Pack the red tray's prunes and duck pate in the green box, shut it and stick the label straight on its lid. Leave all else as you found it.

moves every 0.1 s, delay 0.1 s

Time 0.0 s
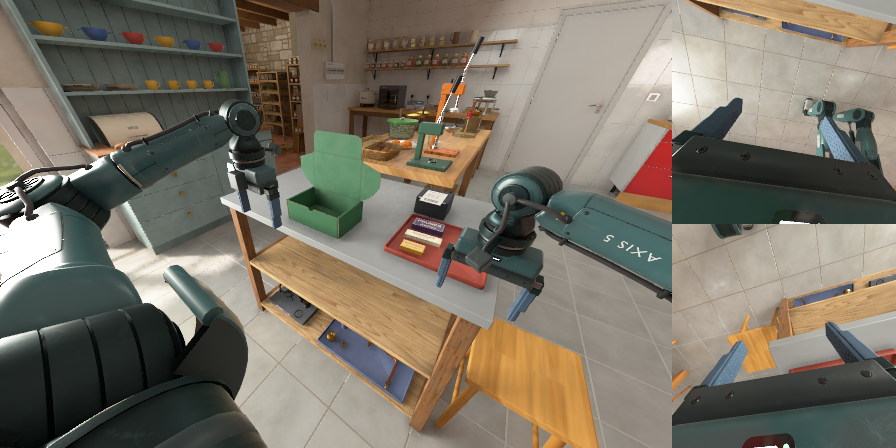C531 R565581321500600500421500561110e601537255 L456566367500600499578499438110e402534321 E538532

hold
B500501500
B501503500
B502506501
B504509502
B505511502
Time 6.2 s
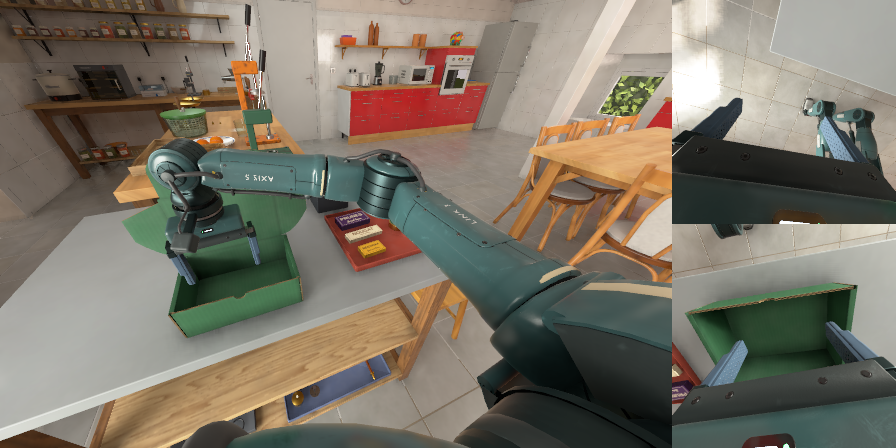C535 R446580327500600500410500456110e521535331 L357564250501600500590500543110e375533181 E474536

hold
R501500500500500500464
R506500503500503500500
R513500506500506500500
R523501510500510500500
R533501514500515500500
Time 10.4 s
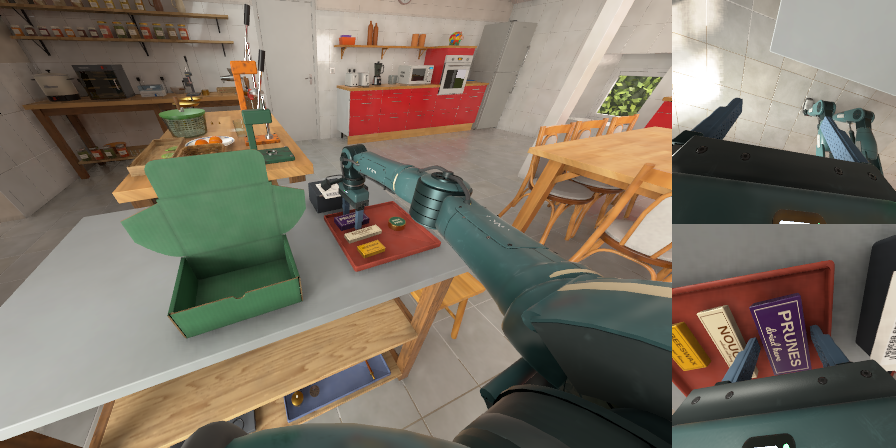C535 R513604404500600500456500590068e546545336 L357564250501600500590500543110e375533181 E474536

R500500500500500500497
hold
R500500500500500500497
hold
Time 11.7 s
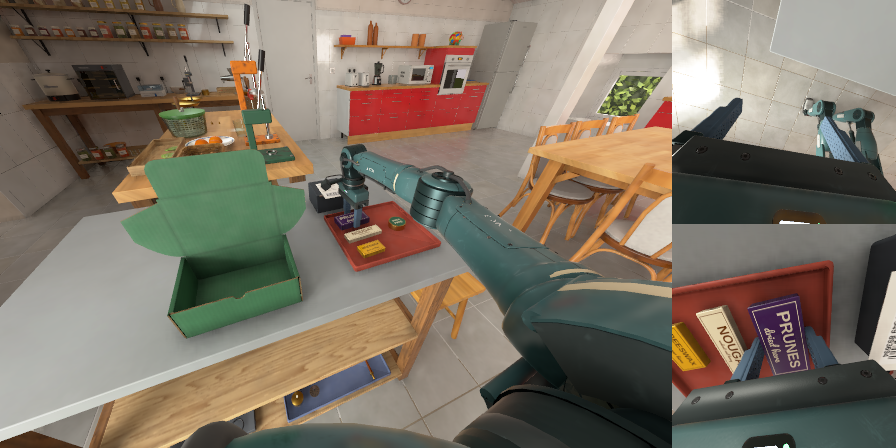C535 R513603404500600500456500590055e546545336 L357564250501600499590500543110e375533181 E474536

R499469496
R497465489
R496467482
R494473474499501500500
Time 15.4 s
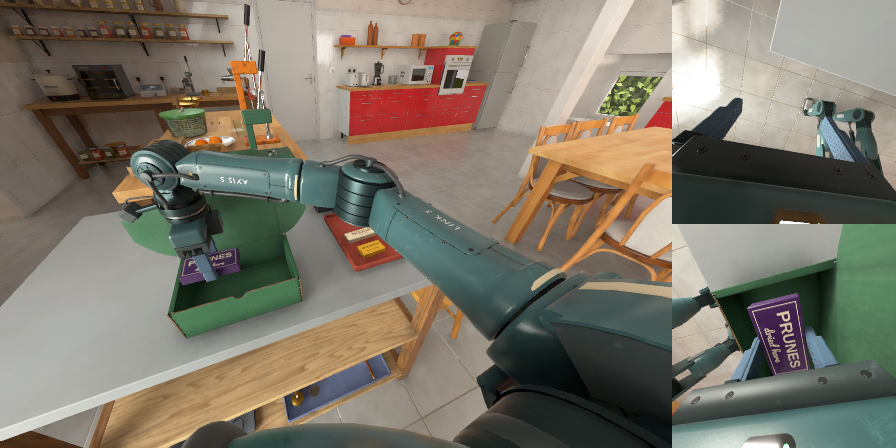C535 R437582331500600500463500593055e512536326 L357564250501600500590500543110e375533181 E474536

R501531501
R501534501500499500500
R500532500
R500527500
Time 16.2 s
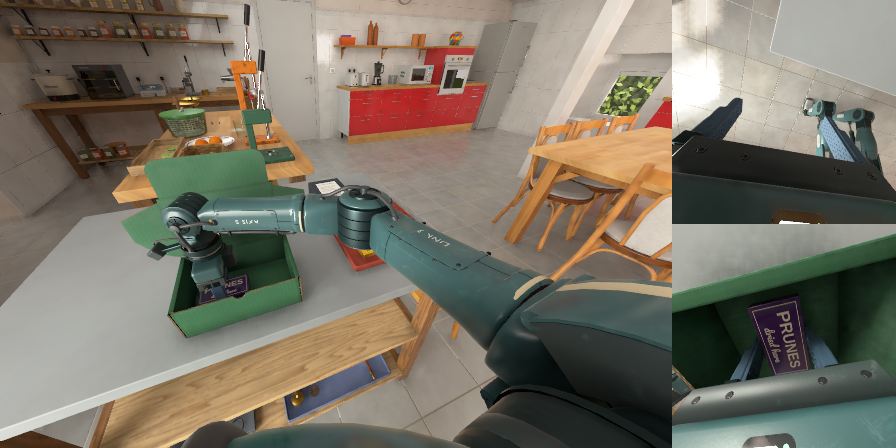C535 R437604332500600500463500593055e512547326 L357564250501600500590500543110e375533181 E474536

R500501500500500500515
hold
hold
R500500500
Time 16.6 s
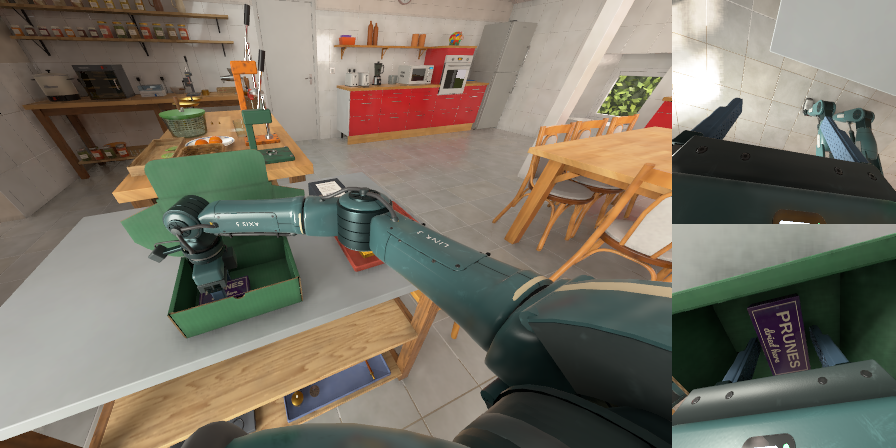C535 R437605332500600500463500593070e512548326 L357564250501600500590500543110e375533181 E474536

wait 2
R500494500
R500485500
R500473500
R501464500500500500504
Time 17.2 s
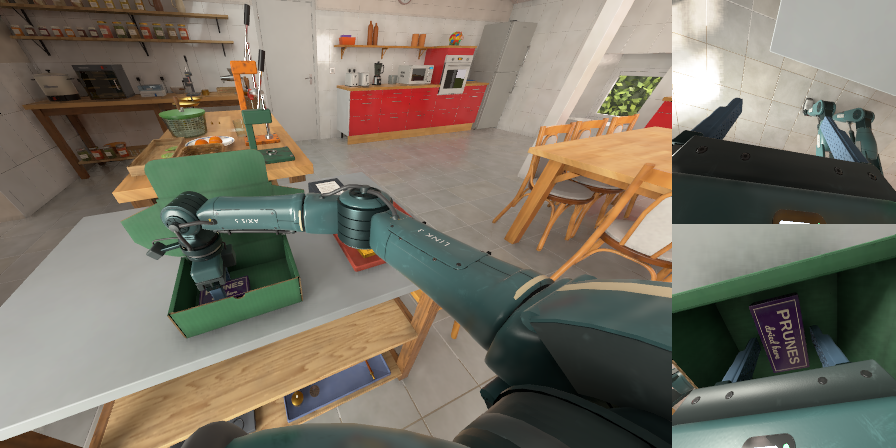C535 R437602332500600500463500593070e513546326 L357564250501600500590500543110e375533181 E474536

R504460502500499500500
R510461504499498500500
R519467507500496500500
R528475510500495499500
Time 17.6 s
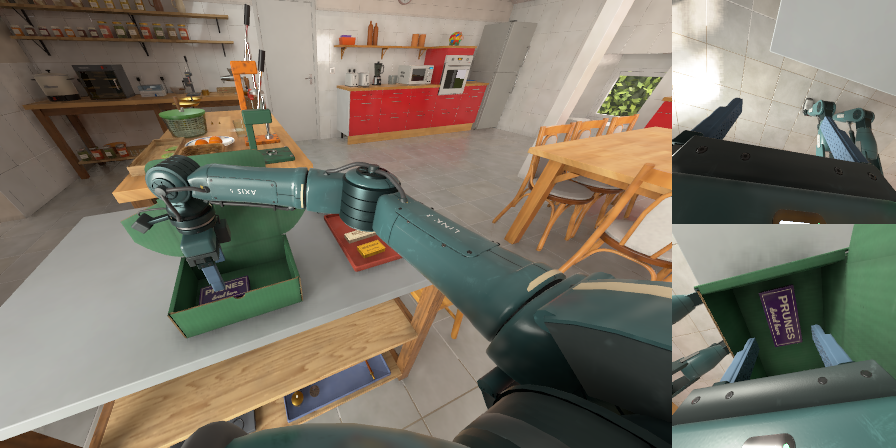C535 R439585332500600500461500592074e515538328 L357564250501600500590499543110e375533181 E474536

R535486513500495499500
R539495514499495500500
R541500514499495500500
R542502514500495500500
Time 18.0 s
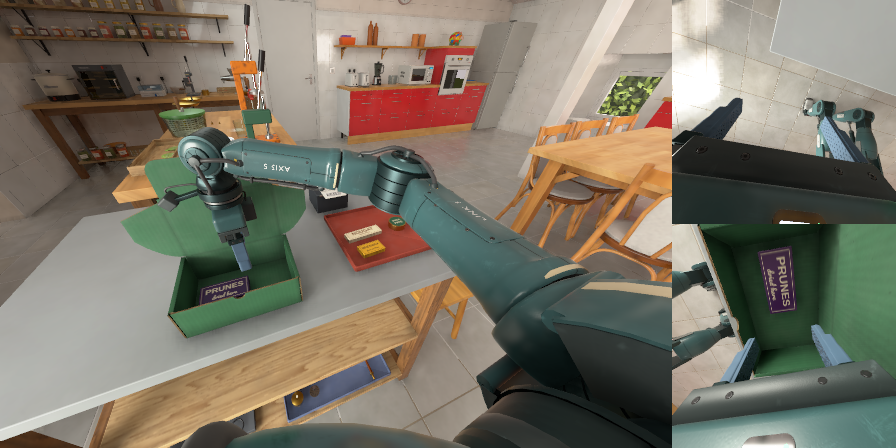C535 R454578338500600500454500589074e529535333 L357564250501600500590499543110e375533181 E474536

R542502514500496499500
R541502514500496499500
R541502515499495500500
R542502515499495500500
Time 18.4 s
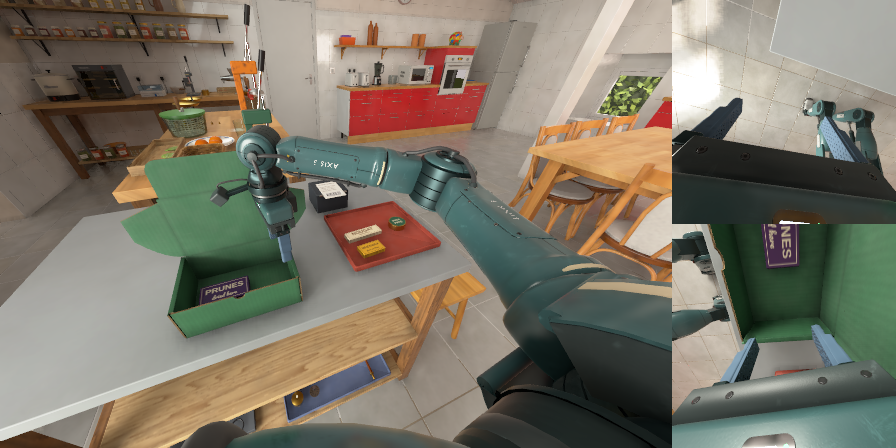C535 R472579344500600500448500585074e547536336 L357564250501600500590499543110e375533181 E474536

R541502516500495499500
R540502518500495499500
R539502520500495500500
R538502522500495500500
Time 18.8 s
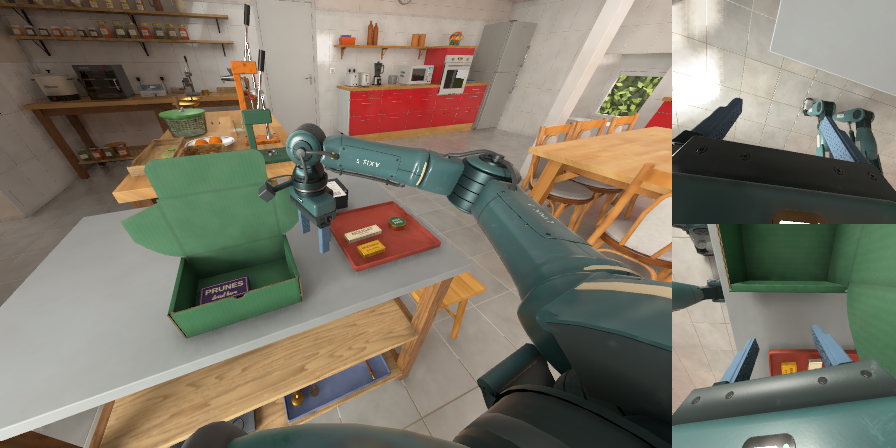C535 R491580351500600500441500581074e563537336 L357564250501600500590499543110e375533181 E474536

R536502524500495500500
R535502526500496499500
R535502527500496499500
R535502528500495500500
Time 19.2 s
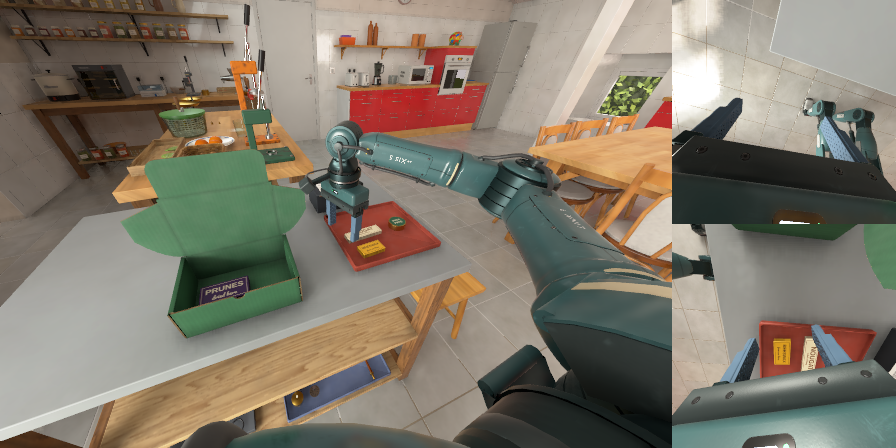C535 R507580362500600500436500577074e575538333 L357564250501600500590499543110e375533181 E474536

R534502528500495500500
R534502527500495500500
R534501527500495499500
R534501528500495499500
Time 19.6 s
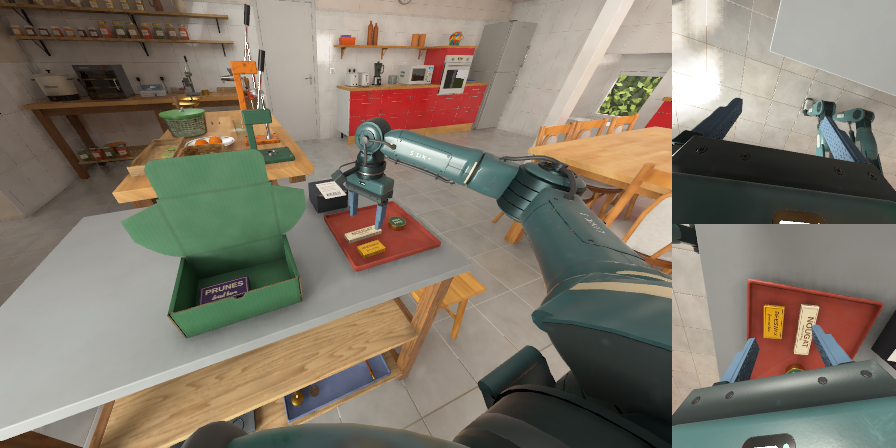C535 R522581374499600500430500571074e582538330 L357564250501600500590499543110e375533181 E474536

R534502528500495500500
R534502528501495500500
R533501527501495500500
R531501524500496500500
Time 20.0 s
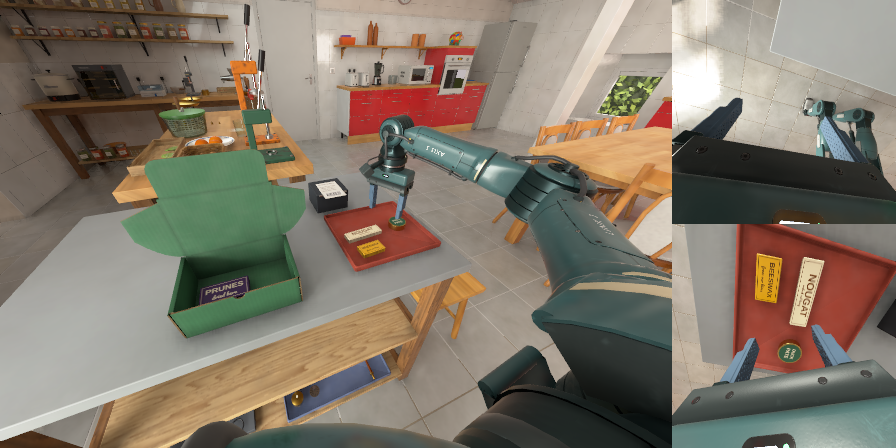C535 R537582387500600500425500566074e584538329 L357564250501600500590500543110e375533181 E474536

R523501518500497499500
R514501512
R506500506501499500500
hold
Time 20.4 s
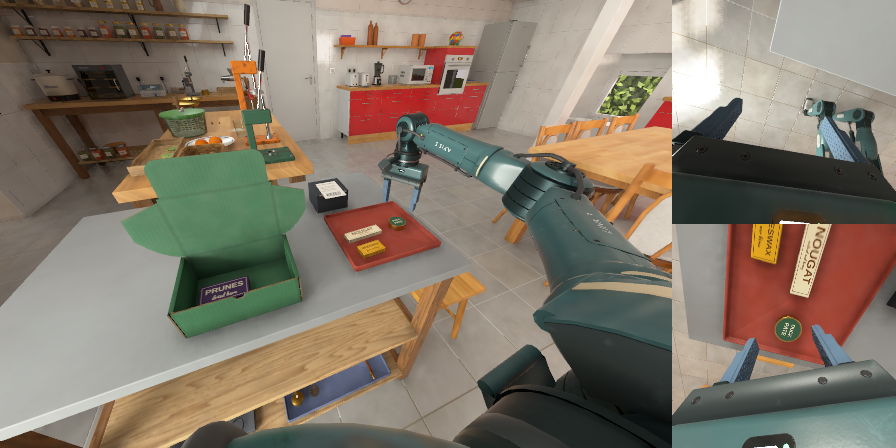C535 R547582395500600500422500562074e583538330 L357564250501600500590500543110e375533181 E474536

hold
hold
R501506502
R503513504
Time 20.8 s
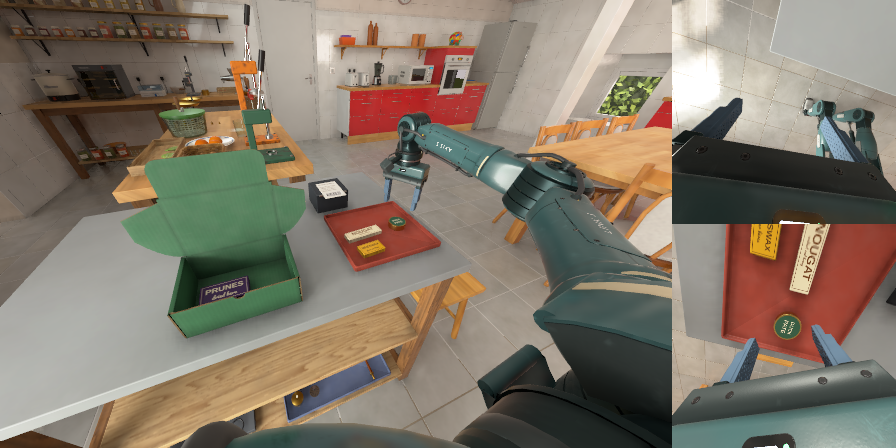C535 R548582396500600500421500562074e583538329 L357564250501600500590500543110e375533181 E474536

R504523506
R504530508
R504533507
R503532505
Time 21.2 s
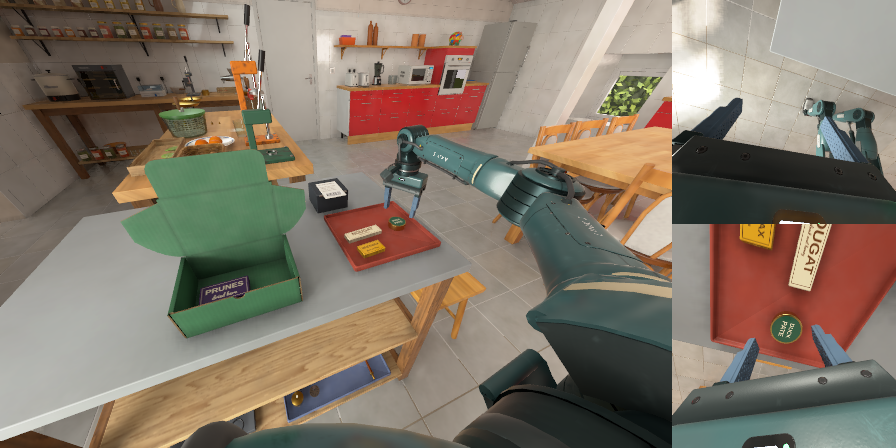C535 R549592398500600500421500562074e581541330 L357564250501600500590500543110e375533181 E474536

R502525503
R500517501500500500474
R500509500
R500504500
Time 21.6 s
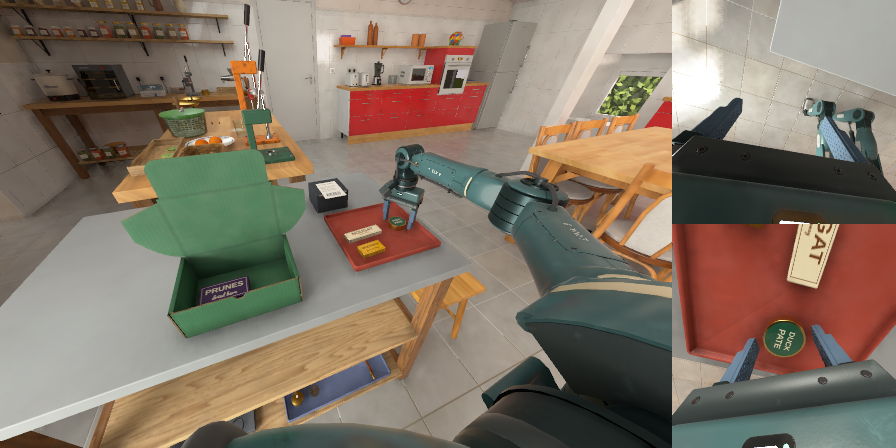C535 R550603400500600500422500562074e580545330 L357564250501600500590500543110e375533181 E474536

hold
hold
hold
R500495500
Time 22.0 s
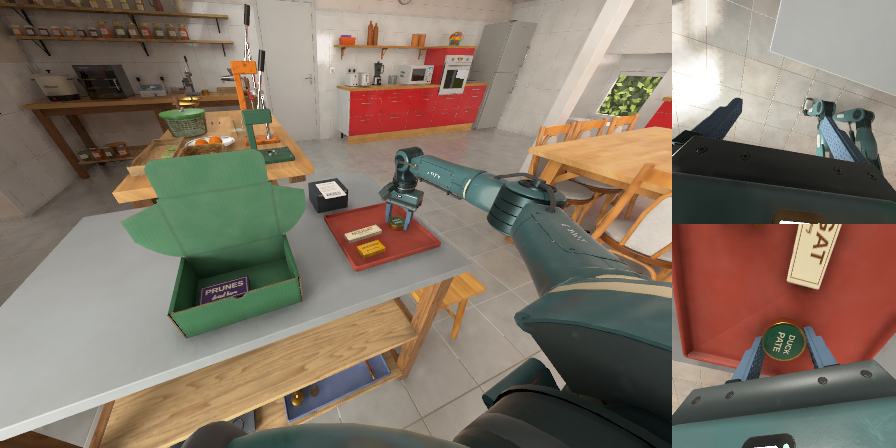C535 R550604400500600500422500562054e580546330 L357564250501600500590500543110e375533181 E474536

R500488499500500500493
R498476499
R495466497500501500500
R489464492500503500504e503482501
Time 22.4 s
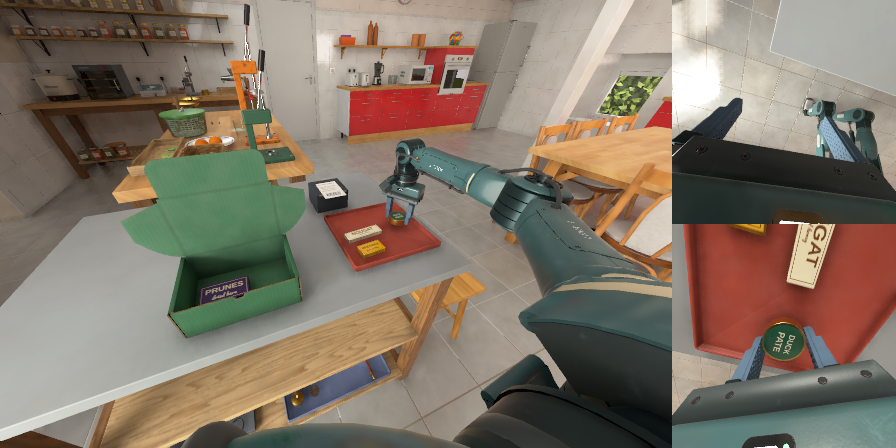C535 R549596399500600500422500562054e580544330 L357564250501600500590500543110e375533181 E474536

R482467486500504500500e504485499
R474475480500505500500
R469483477500506500500
R466491474499506500500
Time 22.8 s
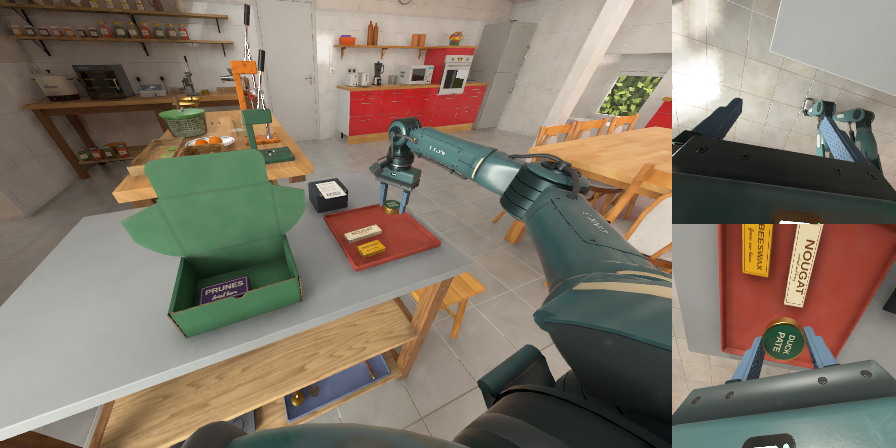C535 R540584392500600501426500567054e582538330 L357564250501600500590500543110e375533181 E474536

R464495473499506500500
R464498473500506500500
R464499473500506501500
R464499472499506501500
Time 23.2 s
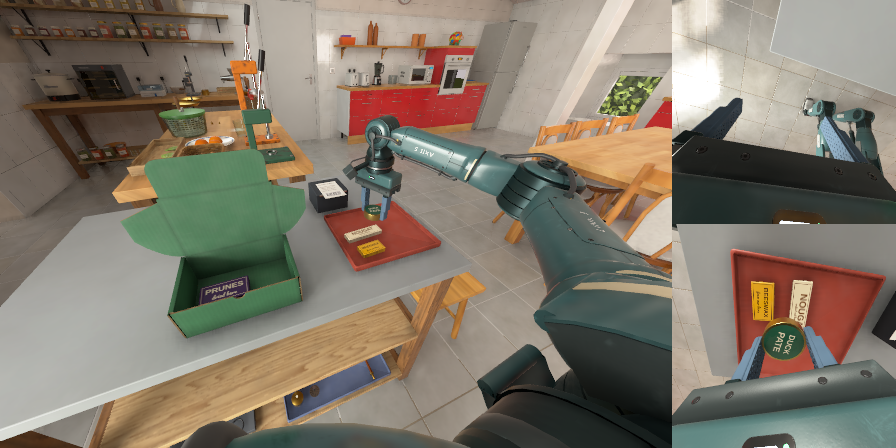C535 R525581380500600501433500574054e581538330 L357564250501600499590500543110e375533181 E474536

R464499472499506500500
R464499473500506500500
R464499473500506500500
R464499473500506500500
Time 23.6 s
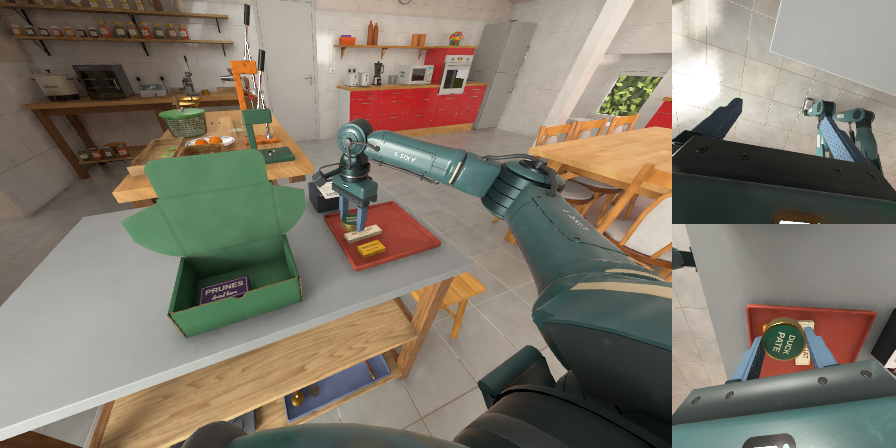C535 R509581368500600500440500580054e576538332 L357564250501600499590500543110e375533181 E474536

R463499474500506501500e479497506
R462499475500506501500
R462498476500506500500
R461499477500506500500
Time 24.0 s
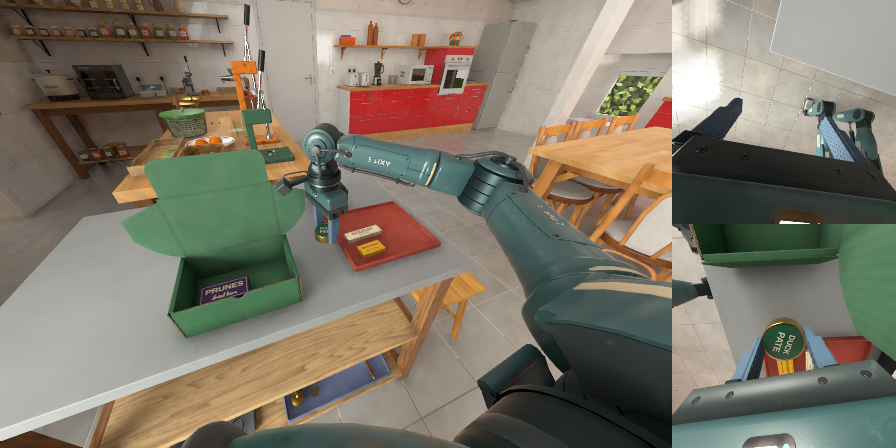C535 R493581356500600500447500585054e566538335 L357564250501600499590500543110e375533181 E474536

R460499479500506500500
R460499481500506500500
R460499482500506501500
R460500483500506501500
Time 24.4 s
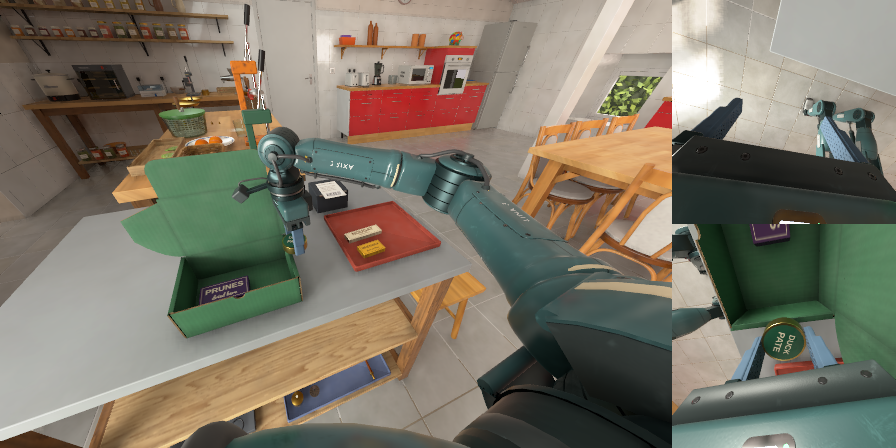C535 R475580347501600500456500590054e551537337 L357564250501600499590500543110e375533181 E474536

R462500485500505500500
R471500489500504500500
R482500493
R492500497500501501500
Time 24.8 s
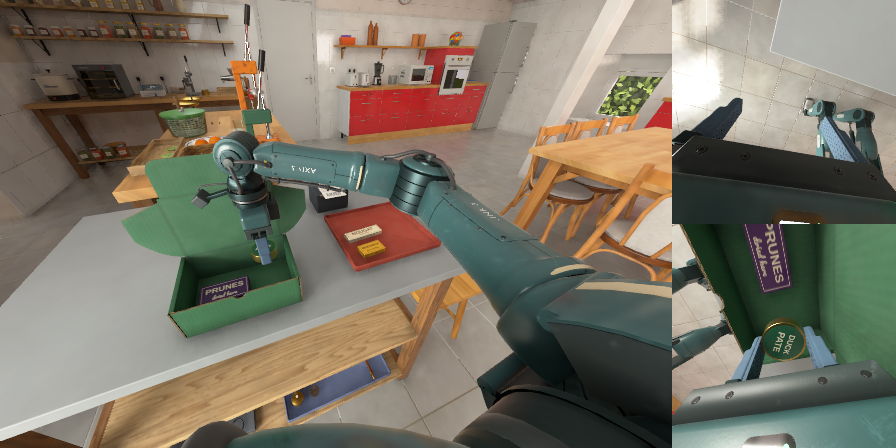C535 R461580341500600500462501593054e536537335 L357564250501600499590500543110e375533181 E474536

hold
hold
hold
R501505500
R500512500
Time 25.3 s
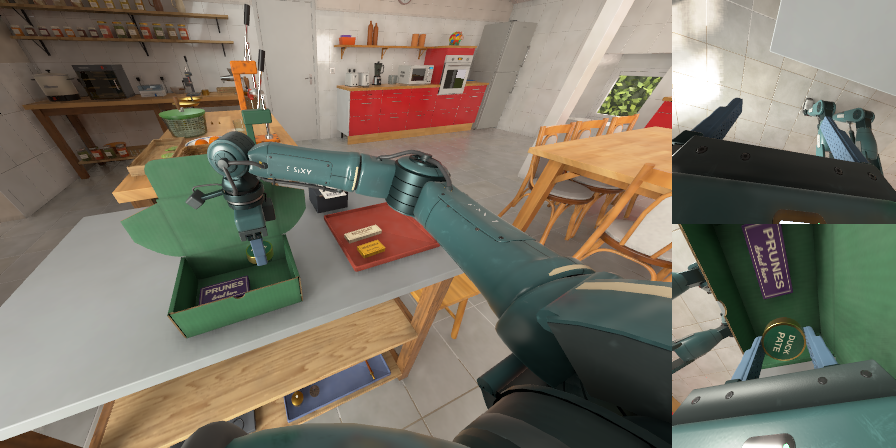C535 R459580341500600500463500593054e534537335 L357564250501600500590500543110e375533181 E474536

R500523501
R500531501
R500533501
R500532501501500500500
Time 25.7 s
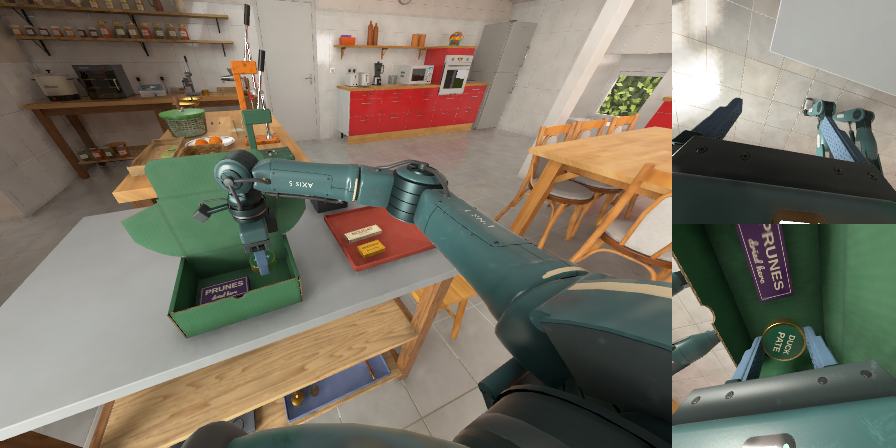C535 R459590341500600499463500593054e534542335 L357564250501600500590500543110e375533181 E474536

R500527500
R500521500
R500514500
R500509500
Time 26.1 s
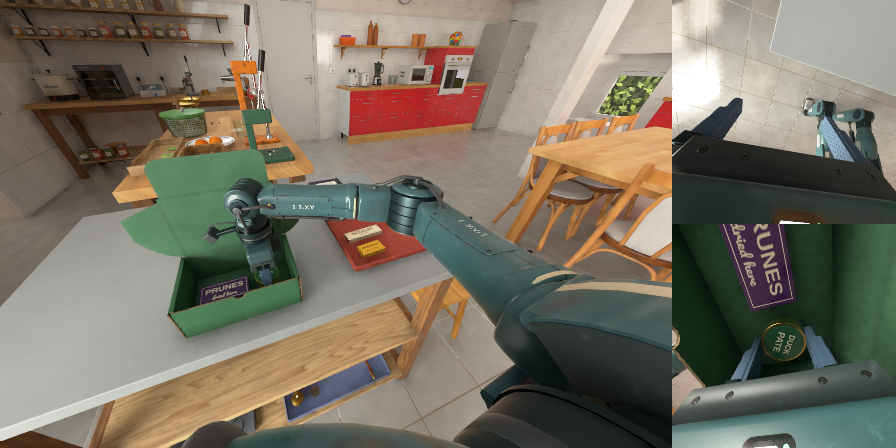C535 R459602341500600500463500593054e535547334 L357564250501600500590500543110e375533181 E474536

R500505500
R500502500500500500516
hold
hold
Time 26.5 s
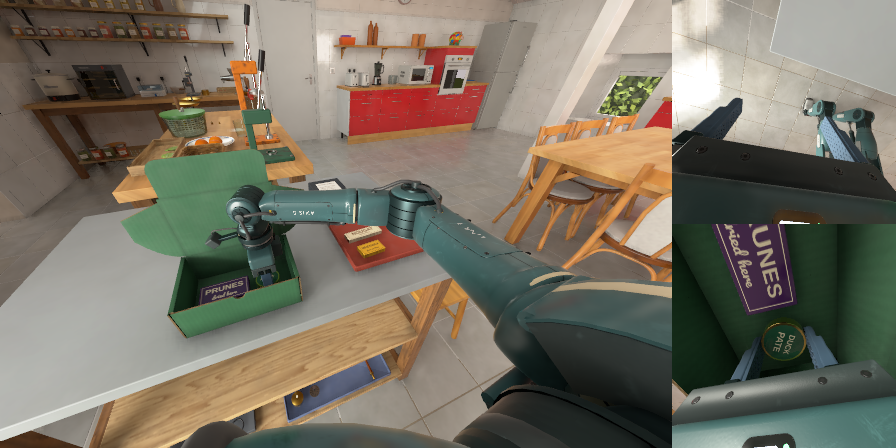C535 R459604341500600500463500593059e535549334 L357564250501600500590500543110e375533181 E474536

hold
hold
hold
R500494500 L502499505500502500460
R500485500 L505498511501506500460
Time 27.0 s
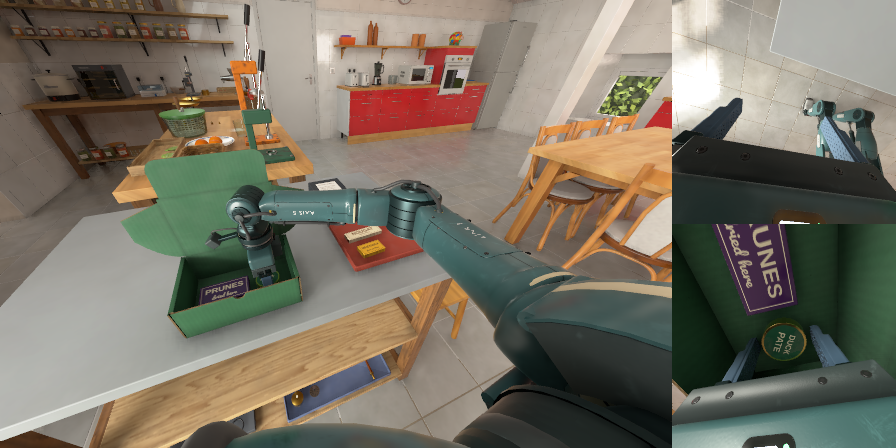C535 R459605341500600500463500593070e535549334 L357564250501600500590500543110e375533181 E474536

R501473500 L510497519501510500460
R501463501499500501500 L514495526501514499460e496483517
R503459502498500503500 L516494531502516499460e496484520
R506459503498500505474 L516495533503517499466e497483521
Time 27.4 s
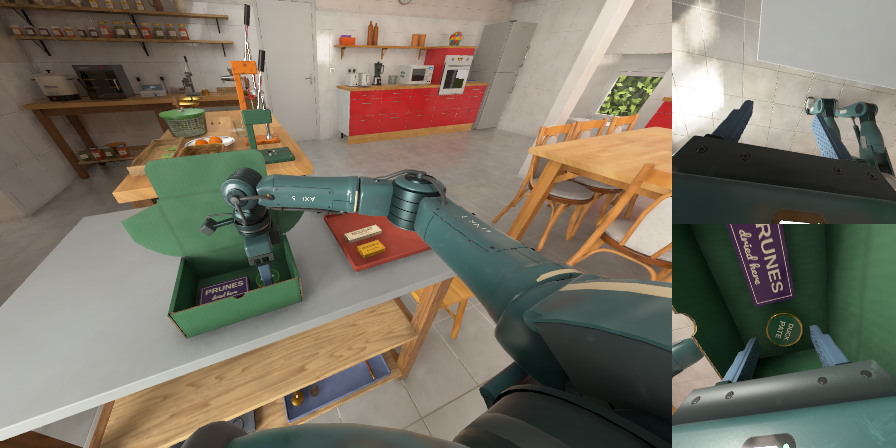C535 R460594341499600500463500593070e535544335 L361563258501600500596499529078e374527186 E474536

R513461505497500508500 L516494532503517499500e498482523
R520465507496500510500 L516494532502517499500e499482524
R526472510495500510500 L516494532502517500500
R531477512495500510500 L516494532502517500500
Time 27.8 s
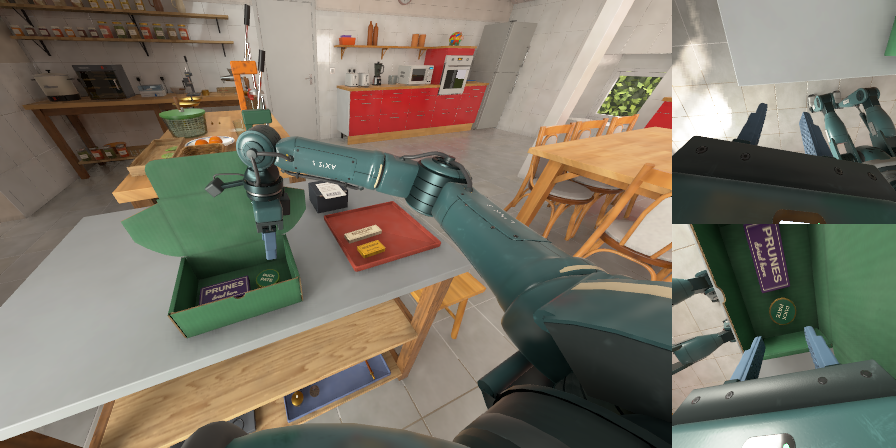C535 R465576343487599495463499593052e545538336 L368560272503600503600496504044e373519197 E474536

R534481513495500511500 L516494532502516499500
R535484514495500511500 L516494532502516499500
R533484517496500511500 L516494532503517499500
R530483521496500510500 L516494532503517499500
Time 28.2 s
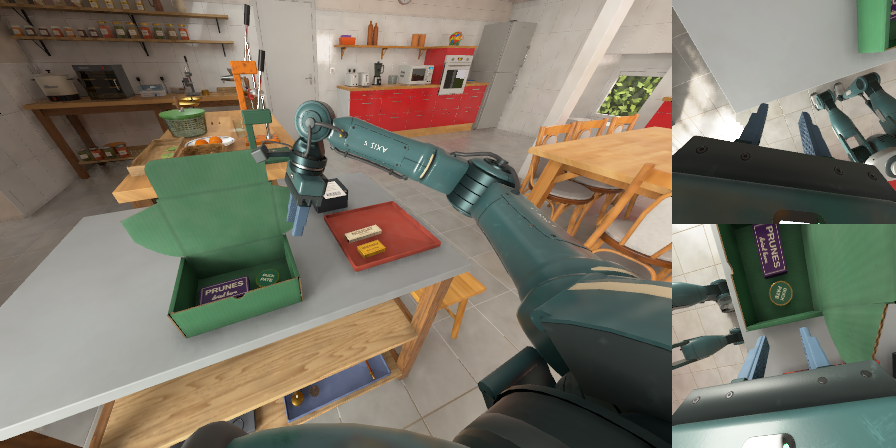C535 R480567349471595488462500593044e564539335 L375558286505600505598496478044e374512209 E474536

R522483527495500510500 L516494531502517499500
R513484533495500511500 L516494531502517500500e508490529
R503486535496501510500 L516495532502516500500e509491529
R496488533497501509500 L516494531502516499500e510493530
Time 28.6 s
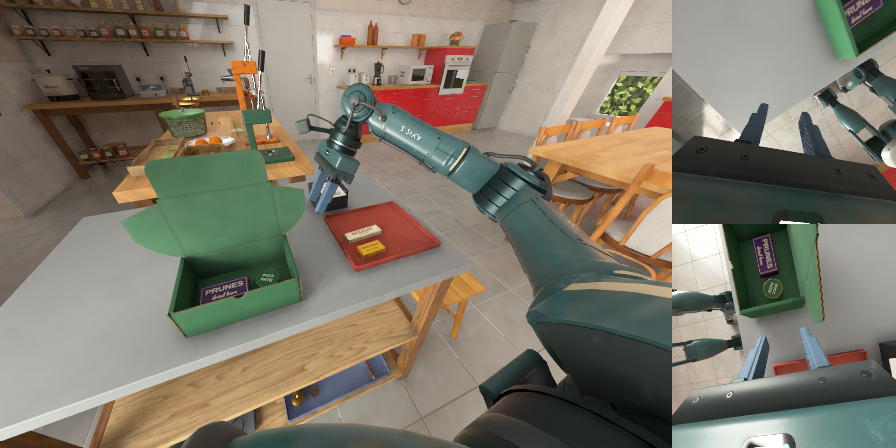C535 R490560361456588482462500593044e573540333 L382555300508599506588496453044e376508222 E474536

R493491524498500506500 L516495531502517499500
R495495515499500504500 L516495531503517499500
R497498507 L516494531503517499500
R499500502 L516494531502516499500
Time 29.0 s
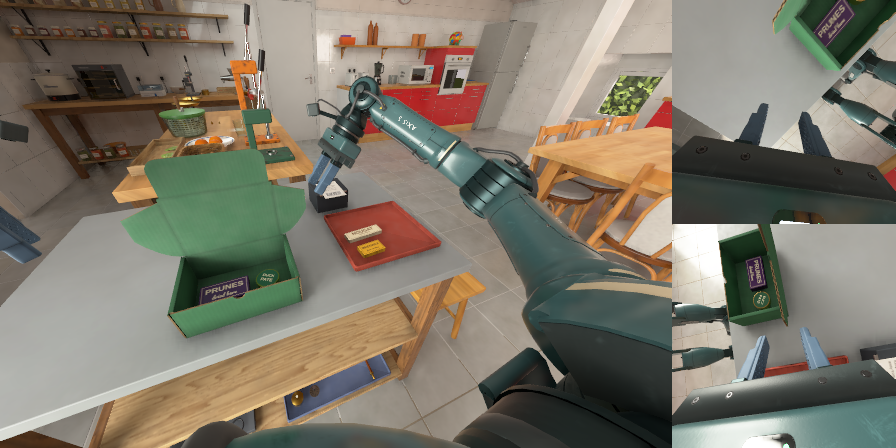C535 R488555372447582479463500593044e567539335 L390552314511599507573497432044e381506235 E474536

L517494531502516500500
L516495531502517500500
L515495530502516500500e522500531
L514495528502515499500e523500530
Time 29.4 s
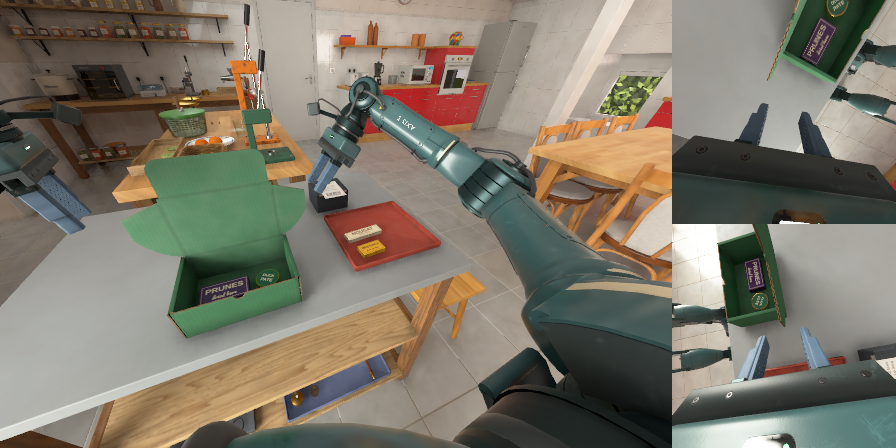C535 R487555372447582479463500593044e567539335 L397550328514599507554498416044e388507250 E474536

L511496521502511499500
L507498513501507500500
L503499506
L501499502501501500500
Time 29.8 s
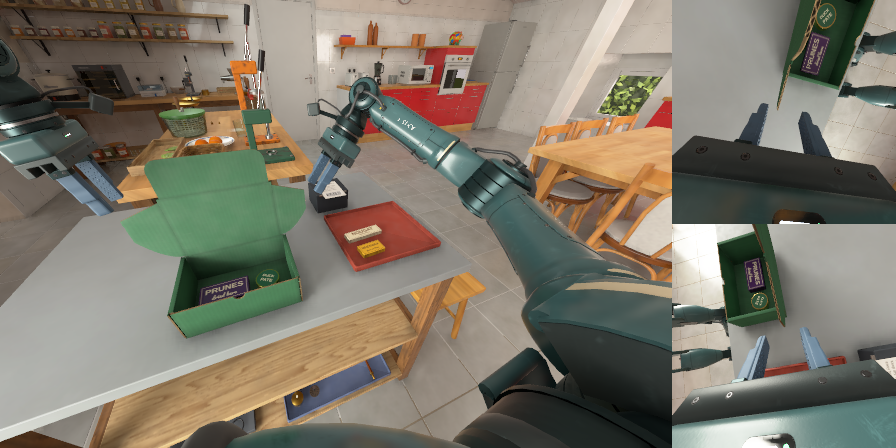C535 R487556372447582479463500593044e567539335 L401548337516599506538499408044e397508260 E474536

hold
hold
hold
R496505498499500500482 L501506501500500500482
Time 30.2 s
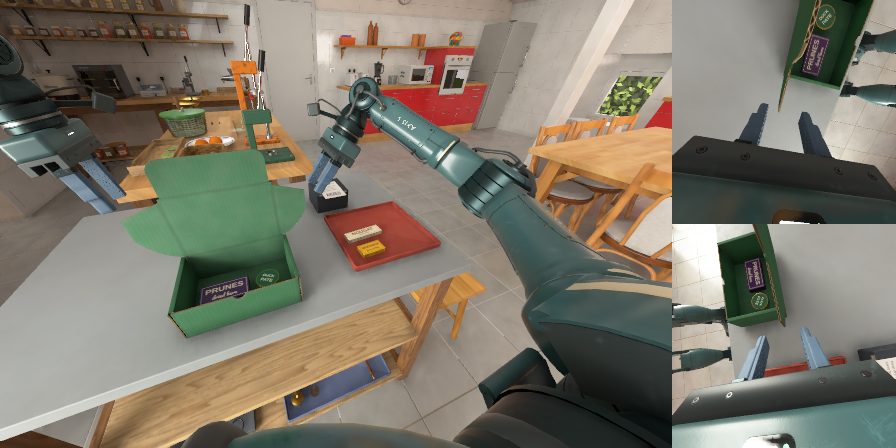C535 R487556372447582479463500593044e567539335 L402548338516598506537500407044e397508261 E474536

R491511496 L501513503
R485519495 L502522504
R483524494 L504527504500501500500
R485522494 L503524503
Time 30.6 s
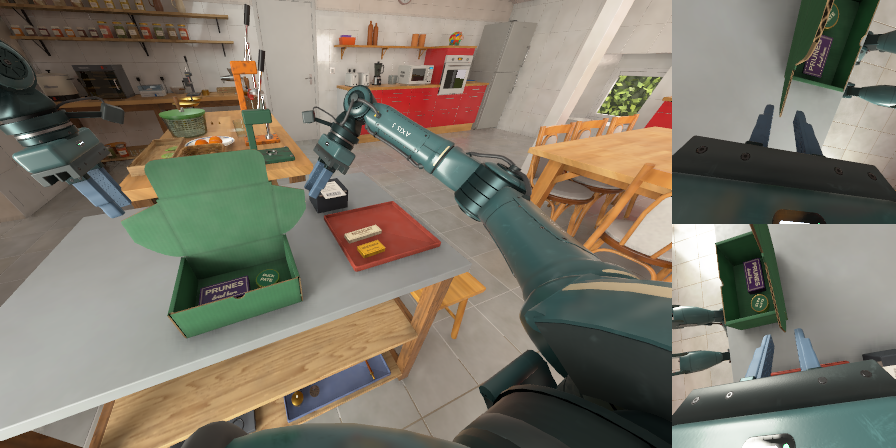C535 R484560371447582478463500593026e566541335 L402554339516598506537500407026e396510261 E474536

R489516495501499500474 L503519502500500500474
R494509497 L502511501
R498503499500500500500
R500501500 L500500500
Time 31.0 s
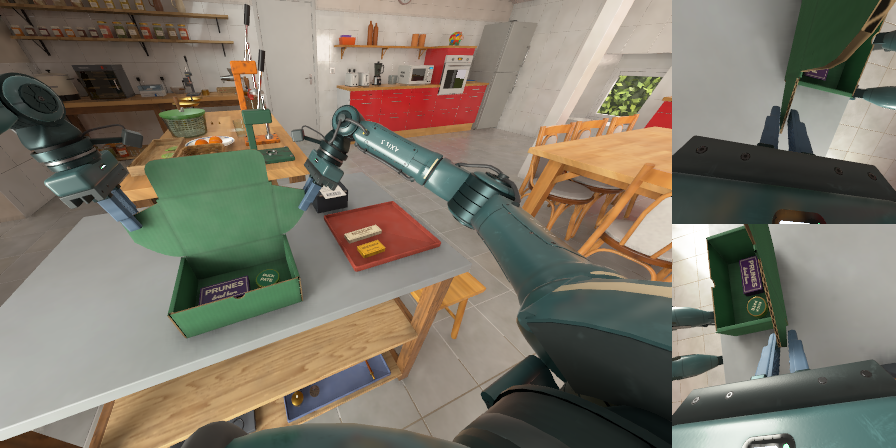C535 R479568369447582479462500593009e564545335 L404562340516598506536500407008e395514261 E474536

L500500500
Le501496500
hold
hold
